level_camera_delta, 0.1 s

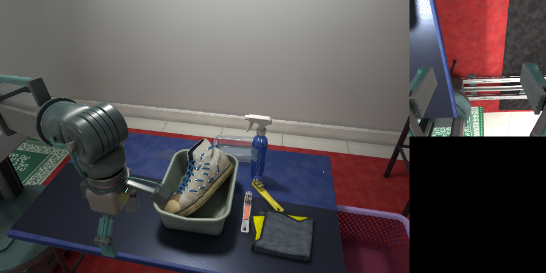R -165 498 384, 0 100 0, -22 0 -98, 90. Camera 812, -1 59 81, 100 2 0

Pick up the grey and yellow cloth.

R540516529500500500487
